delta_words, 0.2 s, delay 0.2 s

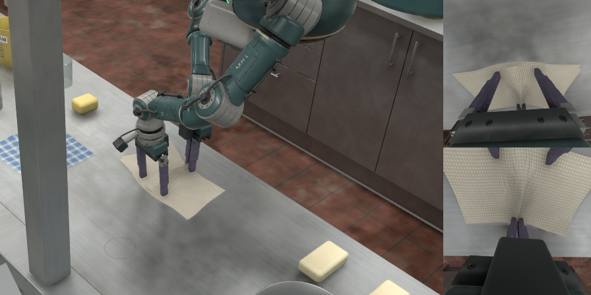R 21 1063 1459, -4 100 -3, -66 0 75, 3. L -68 1062 1379, 8 99 7, -66 0 75, 76. Camera 1077, 5 56 82, 100 -9 0

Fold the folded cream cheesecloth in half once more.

R left 2 up 2 near 2 open 1 L right 1 down 1 near 1 tipaway 0
